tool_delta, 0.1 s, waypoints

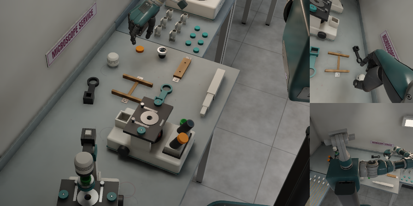R 1 1011 1238, -7 100 1, -78 -4 -62, 28, tips 15 17 125, 15 77 126, 7 43 74, -10 40 66, -21 39 60. Base. Camera 1186, 4 73 68, 100 -5 0

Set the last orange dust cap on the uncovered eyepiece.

R433441561504504545499t500500500m500500500l500500500 B500500500
